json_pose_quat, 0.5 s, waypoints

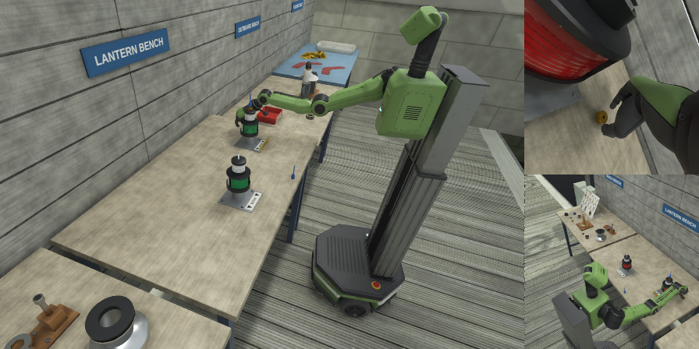R 770 -246 36, 12 -35 -93, 95 32 0, 22, tips 15 21 124, 15 73 125, 7 43 74, -10 40 65. Base. Camera 455 1185 778, 10 -80 -59, -98 -17 5
{"arm": {"position": [0.770, -0.246, 0.036], "rotation": [0.154, 0.573, 0.798, -0.112], "gripper": 0.022, "thumb": [0.015, 0.021, 0.124], "index": [0.015, 0.073, 0.125], "middle": [0.007, 0.043, 0.074], "ring": [-0.010, 0.040, 0.065]}, "base": [0.000, 0.000, 0.000]}

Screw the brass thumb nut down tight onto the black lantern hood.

{"arm": {"position": [0.770, -0.246, 0.018], "rotation": [0.155, 0.568, 0.800, -0.111], "gripper": 0.023, "thumb": [0.015, 0.020, 0.124], "index": [0.015, 0.074, 0.125], "middle": [0.006, 0.043, 0.075], "ring": [-0.010, 0.040, 0.067]}, "base": [0.000, 0.000, 0.001]}
